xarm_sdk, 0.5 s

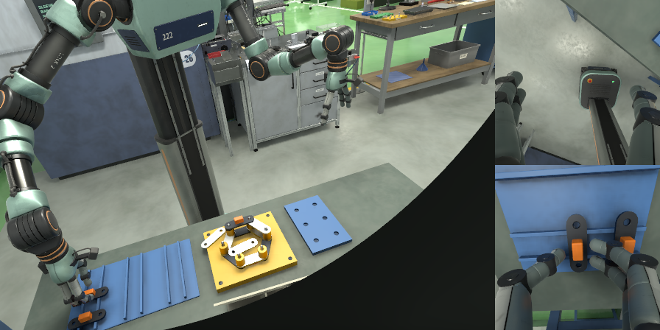R 279 -610 46, 0 0 -100, 86 -51 0, 30, tips 0 -24 146, 12 23 146, -12 23 146. L 497 260 210, 0 0 -100, 0 -100 0, 126, tips 0 75 145, 12 -74 147, -12 -74 147. Base. Camera 937 -578 680, -61 55 -58, 73 67 -14
right.set_servo_cartesian([279.5, -609.7, 46.4, -179.8, -0.2, 59.2])
right.set_gripper_position(202)
right.move_thumb(0.0, -24.1, 145.8)
right.move_index(11.5, 23.0, 146.4)
right.move_middle(-11.5, 22.9, 146.3)
left.set_servo_cartesian([497.0, 259.7, 209.8, -180.0, 0.1, 0.0])
left.set_gripper_position(850)
left.move_thumb(0.0, 75.1, 145.4)
left.move_index(11.5, -74.1, 146.5)
left.move_middle(-11.5, -74.1, 146.5)
base.move(0.0, 0.0, 0.0)

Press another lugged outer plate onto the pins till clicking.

right.set_servo_cartesian([279.7, -609.2, 35.4, -180.0, 0.0, 59.3])
right.set_gripper_position(193)
right.move_thumb(0.0, -21.2, 145.3)
right.move_index(11.5, 21.1, 146.3)
right.move_middle(-11.5, 21.0, 146.3)
left.set_servo_cartesian([497.1, 259.6, 209.8, -180.0, 0.2, 0.0])
base.move(0.0, -0.1, 0.0)
